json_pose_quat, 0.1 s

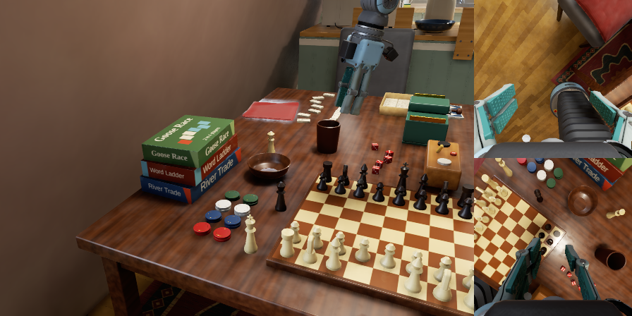R 360 -542 231, 23 -4 -97, -13 -99 1, 44. L 551 212 192, 0 0 -100, 0 -100 0, 120. Camera 875 189 510, -28 -86 -43, -94 33 -3
{"right": {"position": [0.360, -0.542, 0.231], "rotation": [0.012, 0.991, -0.064, 0.118], "gripper": 0.044}, "left": {"position": [0.551, 0.212, 0.192], "rotation": [0.000, 1.000, 0.000, -0.001], "gripper": 0.120}}

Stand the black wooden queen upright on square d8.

{"right": {"position": [0.369, -0.570, 0.205], "rotation": [0.034, 0.981, -0.096, 0.167]}, "left": {"position": [0.552, 0.212, 0.191], "rotation": [0.000, 1.000, 0.001, 0.000]}}
